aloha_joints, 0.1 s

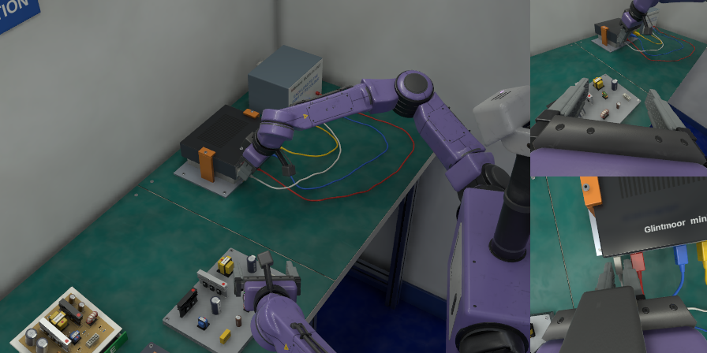R joints -57 132 -119 89 62 87 -144, 636 -313 924, 42 -17 -89, -38 -93 0, 19. L joints 144 57 43 116 1 -31 116, 509 80 1020, 32 -87 -39, -95 -30 -11, 94. Torso joints 597. Base. Camera 294 967 2084, 17 -73 -67, -98 -21 -2
[2.520, 0.987, 0.748, 2.021, 0.017, -0.548, 2.029, 1.00, -1.000, 2.304, -2.078, 1.546, 1.090, 1.514, -2.518, 0.20, 0.597, 0.000, 0.000, 0.000]

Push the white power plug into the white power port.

[2.521, 0.987, 0.748, 2.021, 0.017, -0.548, 2.029, 1.00, -0.982, 2.305, -2.076, 1.550, 1.094, 1.534, -2.529, 0.27, 0.597, 0.000, 0.000, 0.000]
